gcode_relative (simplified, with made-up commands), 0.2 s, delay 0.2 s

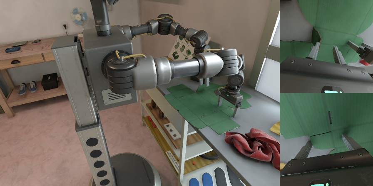R 641 -160 14, 0 3 -100, -12 99 3, 100. L 619 42 84, 3 -24 -97, 11 -96 25, 45. Base. Camera -9 -798 654, 20 83 -53, 96 -28 -7

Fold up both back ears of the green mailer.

T1 G91 G1 X0.0 Y0.0 Z0.0 A0.0 B0.0 C0.0 S100.0
T2 G91 G1 X0.7 Y-3.4 Z-17.1 A-0.8 B0.1 C0.2 S45.7
M100 (base) 0.0 0.0 0.1
